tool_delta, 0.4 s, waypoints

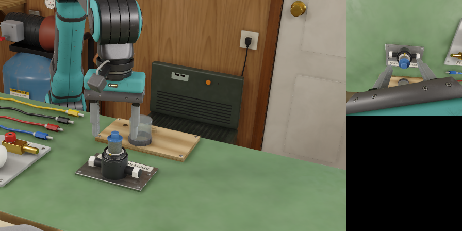R -90 461 907, 1 100 0, -100 1 6, 66. Camera 566, 2 42 91, 100 -6 0

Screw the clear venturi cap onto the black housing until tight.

R442485475500500497500
